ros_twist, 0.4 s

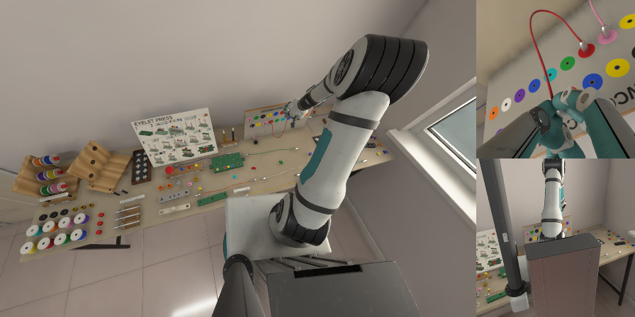R 634 -163 245, 45 9 -89, 88 16 45, 29, tips 0 28 100, 7 -1 144, 12 15 147, -12 15 145, -7 -1 144. Base. Camera 6 180 917, 48 -4 -88, -8 -100 0

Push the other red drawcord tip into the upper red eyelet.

twist: {linear: {x: 0.030, y: 0.005, z: -0.097}, angular: {x: 0.00, y: 0.00, z: 0.00}}
gripper: {position: 0.014}
thumb: {thumb_x: 0.000, thumb_y: 0.000, thumb_z: 0.000}
index: {index_x: 0.000, index_y: 0.000, index_z: 0.000}
middle: {middle_x: 0.000, middle_y: 0.000, middle_z: 0.000}
ring: {ring_x: 0.000, ring_y: 0.000, ring_z: 0.000}
little: {little_x: 0.000, little_y: 0.000, little_z: 0.000}
cmd_vel: {linear: {x: 0.000, y: 0.000}, angular: {z: 0.000}}
